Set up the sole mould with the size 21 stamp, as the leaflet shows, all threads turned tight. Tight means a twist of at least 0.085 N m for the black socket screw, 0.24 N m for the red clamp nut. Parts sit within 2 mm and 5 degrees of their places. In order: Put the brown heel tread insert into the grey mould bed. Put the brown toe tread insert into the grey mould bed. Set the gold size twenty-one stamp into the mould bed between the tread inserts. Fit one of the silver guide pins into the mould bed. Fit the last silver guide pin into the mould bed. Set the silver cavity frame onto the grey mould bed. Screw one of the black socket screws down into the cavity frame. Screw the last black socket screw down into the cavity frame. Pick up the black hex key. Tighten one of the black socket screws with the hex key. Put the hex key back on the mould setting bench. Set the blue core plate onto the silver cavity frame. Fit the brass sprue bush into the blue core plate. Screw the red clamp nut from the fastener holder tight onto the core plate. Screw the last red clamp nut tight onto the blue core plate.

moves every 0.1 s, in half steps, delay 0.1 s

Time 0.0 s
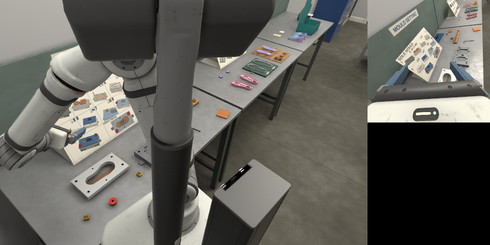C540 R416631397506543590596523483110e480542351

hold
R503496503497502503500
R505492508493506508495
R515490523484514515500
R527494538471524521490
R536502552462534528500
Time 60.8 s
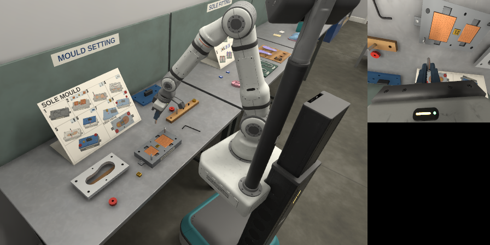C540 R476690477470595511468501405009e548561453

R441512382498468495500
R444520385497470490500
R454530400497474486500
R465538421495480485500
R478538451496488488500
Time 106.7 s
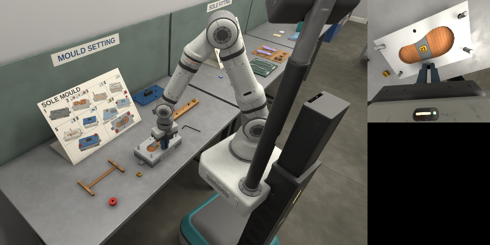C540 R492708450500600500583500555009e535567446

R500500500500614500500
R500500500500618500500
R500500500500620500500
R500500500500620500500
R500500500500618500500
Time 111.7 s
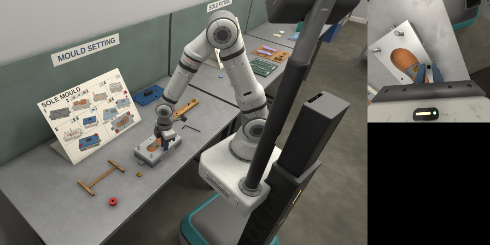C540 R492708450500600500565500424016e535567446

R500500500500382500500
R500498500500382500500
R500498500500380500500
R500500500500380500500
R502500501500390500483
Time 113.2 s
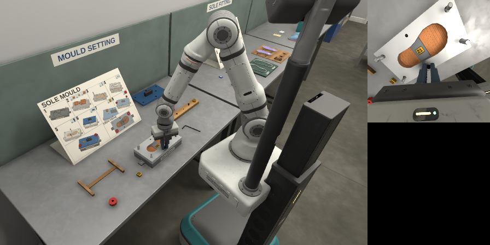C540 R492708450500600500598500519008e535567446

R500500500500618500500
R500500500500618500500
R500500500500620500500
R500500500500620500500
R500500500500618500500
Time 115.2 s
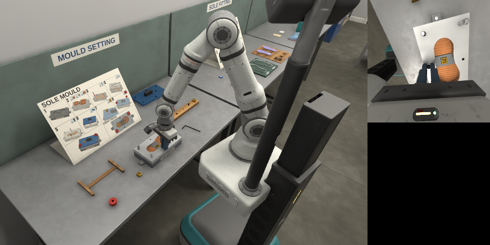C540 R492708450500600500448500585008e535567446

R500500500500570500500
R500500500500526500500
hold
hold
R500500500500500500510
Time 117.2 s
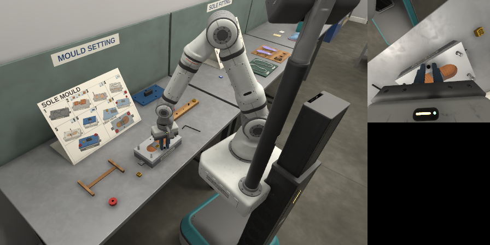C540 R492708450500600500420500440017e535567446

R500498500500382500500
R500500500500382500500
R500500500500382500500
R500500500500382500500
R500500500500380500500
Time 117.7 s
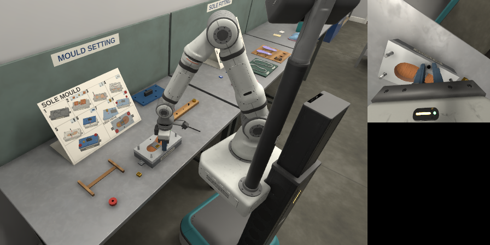C540 R492708450500600500515500401017e535567446

R500500500500380500500
R500500500500382500500
R500498500500382500500
R500498500500380500500
R500500500500380500500
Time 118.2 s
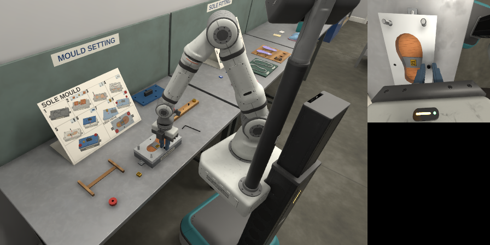C540 R492708450500600500595500469017e535567446

R500500500500382500500
R500500500500382500500
R500500500500390500483
R500500500500430500500
R500500500500474500500
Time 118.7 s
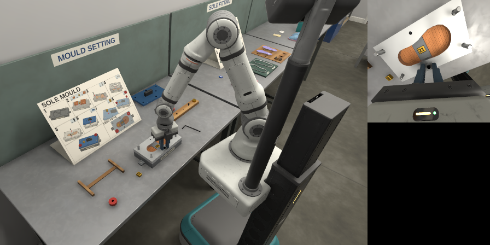C540 R492708450500600500581500559012e535567446

hold
hold
hold
R500498500500508500500
R500498500500548500500
R500498500500592500500
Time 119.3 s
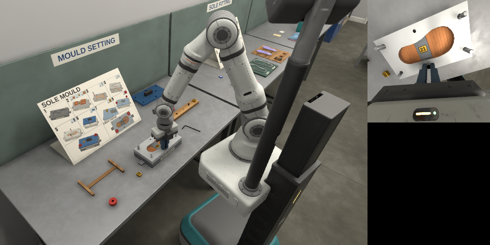C540 R492708450500600500583500555008e535567446

R500498500500614500500
R500500500500618500500
R500500500500618500500
R500500500500618500500
R500500500500618500500
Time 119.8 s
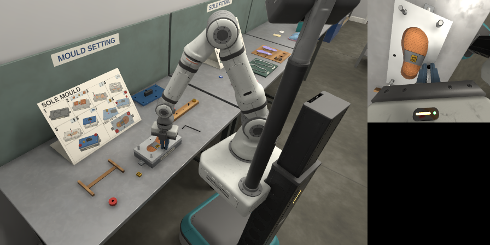C540 R492708450500600500590500456008e535567446

R500498500500618500500
R498498499500620500500
R498500499500620500500
R498500499500618500500
R498500499500618500500
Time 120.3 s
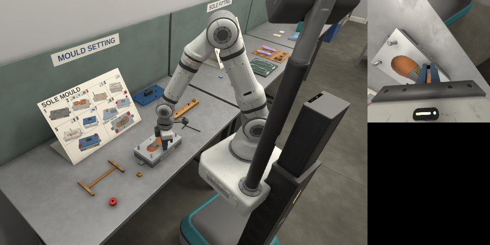C540 R492708450500600500502500400008e535567446

R500500500500618500500
R500500500500618500500
R499500502500618500500
R499500502500620500500
R499500502500620500500
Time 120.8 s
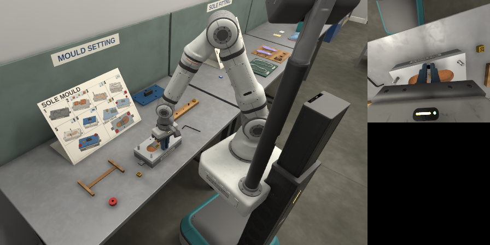C540 R492708450500600500413500452008e535567446

R499500502501618498500
R499500502501618498500
R499500502500618500500
R499498502502618501500
R500498500502620501500
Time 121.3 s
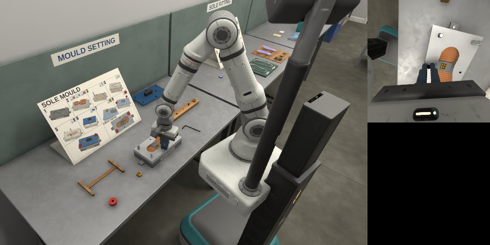C540 R492708450500600500417500555008e535567446

R500498500500620500500
R500500500500610500500
R500498500500570500500
R500498500500526500500
hold
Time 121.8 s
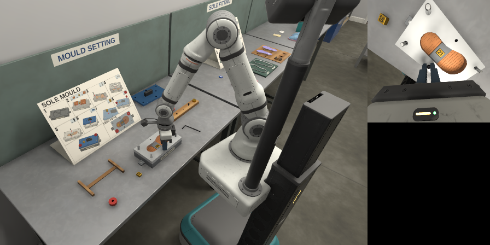C540 R492708450500600500487500599008e535567446

hold
R500498500500500500500
R500498500500500500510
R500498500500500500509
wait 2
R502500501500492500500
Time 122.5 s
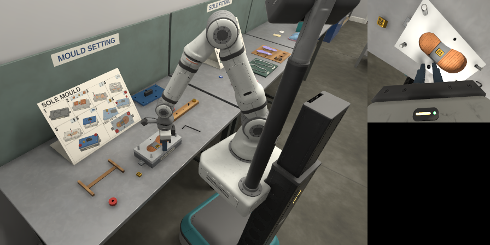C540 R492708450500600500488500599017e535567446

R502500501500452500500
R500500500500408500500
R500500500500386500500
R500500500500382500500
R500500500500382500500
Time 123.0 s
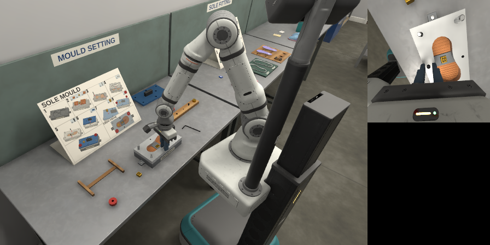C540 R492708450500600500422500562017e535567446

R500500500500382500500
R500500500500380500500
R500500500500380500500
R500498500500382500500
R500498500498382499500
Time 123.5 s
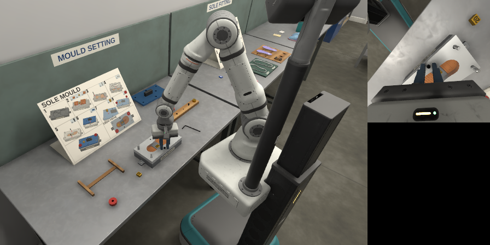C540 R492708450500600500409500459017e535567446

R500500500498382499500
R500500500500382500500
R500500500500380500500
R501500498500380500500
R500500500500382500500
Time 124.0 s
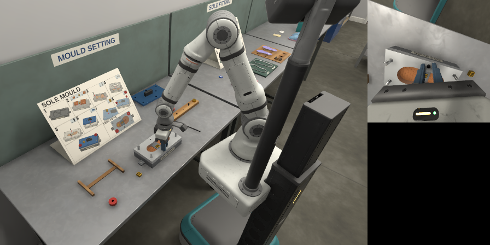C540 R492708450500600500505500400017e535567446

R502500501500382500500
R500498500500382500500
R500498500499382502500
R500500500499382502500
R502500501500382500500
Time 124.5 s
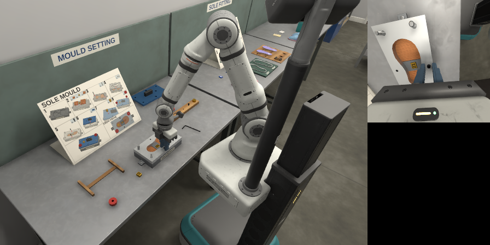C540 R492708450500600500591500458017e535567446

R500500500500380500500
R498498499500380500500
R500500500500382500500
R500500500500390500483
R500500500500430500500
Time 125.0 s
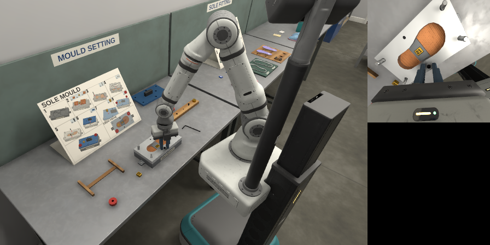C540 R492708450500600500586500550017e535567446

R500498500500474500500
hold
R500500500
hold
R500500500500508500500
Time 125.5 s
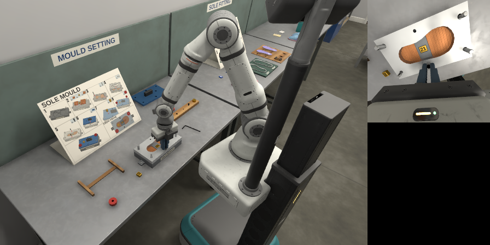C540 R492708450500600500580500560008e535567446

R500500500500544500500
R500500500500584500500
R500500500500606500500
R500500500500610500500
R500500500500610500500
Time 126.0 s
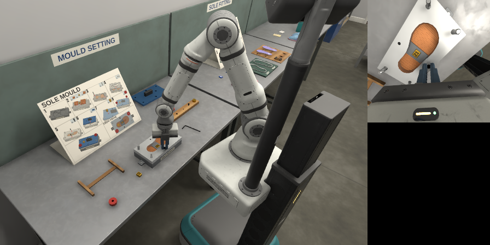C540 R492708450500600500600500492008e535567446

R500500500500610500500
R500500500500610500500
R500500500500610500500
R500500500500610500500
R500500500501610498500
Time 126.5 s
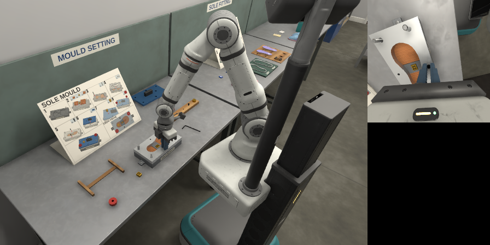C540 R492708450500600500546500411008e535567446

R500500500501610498500
R500500500500610500500
R500500500500610500500
R500500500500610500500
R500500500500610500500
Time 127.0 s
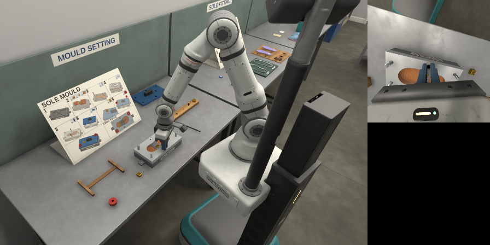C540 R492708450500600500449500414008e535567446

R500500500500610500500
R500500500500610500500
R499500502500610500500
R499500502500610500500
R499500502500610500500
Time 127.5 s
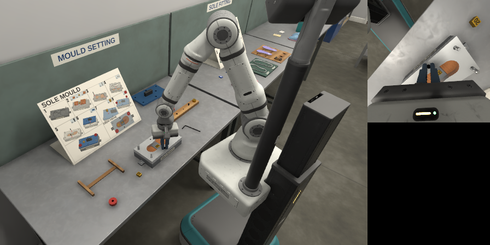C540 R492708450500600500400500497008e535567446

R499500502500610500500
R500500500501604498500
R500500500503566499500
R500500500502526501500
hold
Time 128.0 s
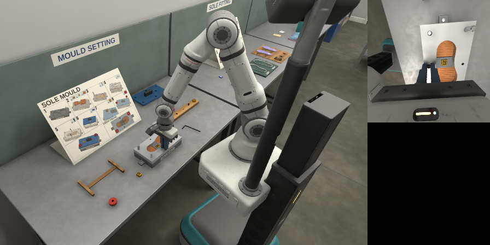C540 R492708450500600500422500562009e535567446

hold
R500500500500500500510
R500500500500500500508
hold
hold
R500498500
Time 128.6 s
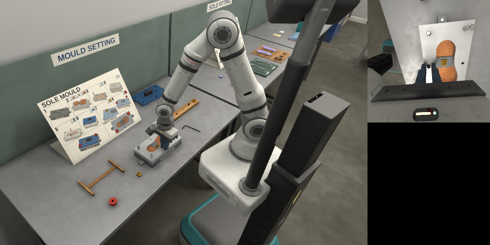C540 R492708450500600500422500562016e535567446

R500488500
R501474503499498502500
R506456519500492506500
R510446542504482512500
R518448573508470520500
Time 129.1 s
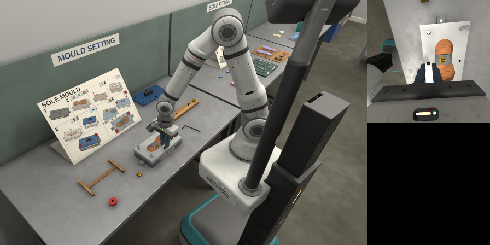C540 R492701453497600500419497559017e545562447

R523458598513460522500
R528468615518456520500
R530476620522454515503
R534484621527452508500
R537492625527452502500
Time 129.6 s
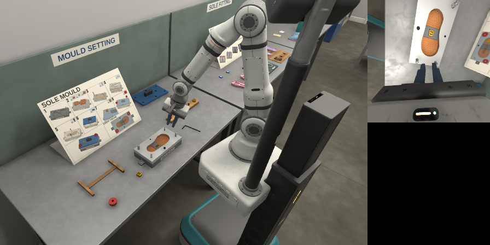C540 R500691483477597511405476518017e560558453

R537498625525450495500
R537500625525450490500
R540506623523450485500
R540510622520448482500
R541518620513444477500
